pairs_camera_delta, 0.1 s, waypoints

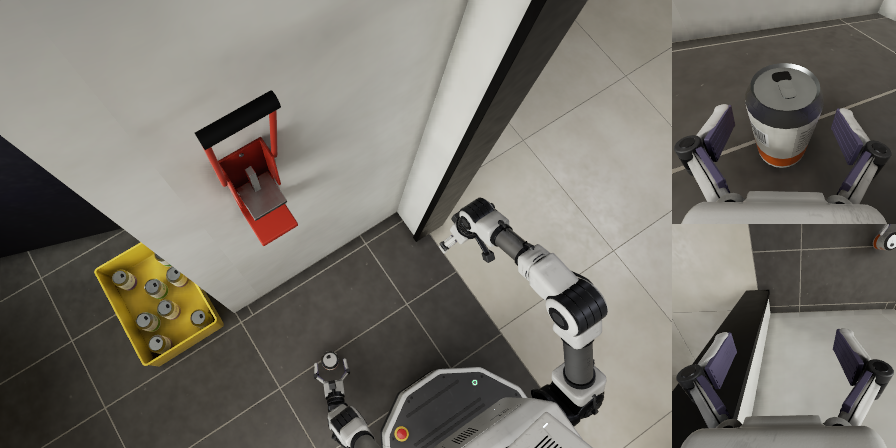R 344 43 1535, 0 29 96, -84 52 -16, 96. L -22 521 2067, -14 -81 56, 99 -14 4, 96. Camera 2206, 0 -29 -96

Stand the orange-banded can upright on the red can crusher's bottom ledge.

R: position x=+0 y=+0 z=+0 rotation rx=+0.1 ry=+0.0 rz=+0.0 | L: position x=-2 y=-13 z=+10 rotation rx=-0.5 ry=-0.2 rz=-0.1
